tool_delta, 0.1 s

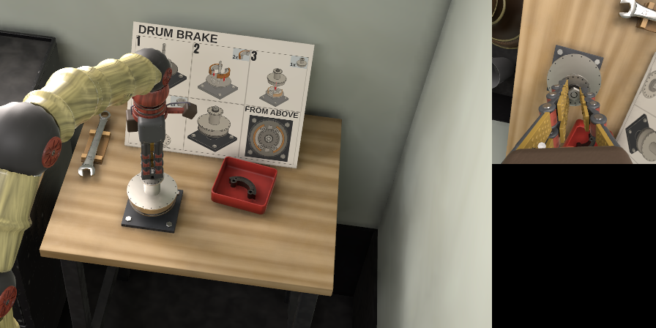R -114 1299 1122, 0 100 0, -18 0 98, 16. Base. Camera 1447, 5 75 66, 100 -7 0

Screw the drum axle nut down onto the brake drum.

R500500500500500558494
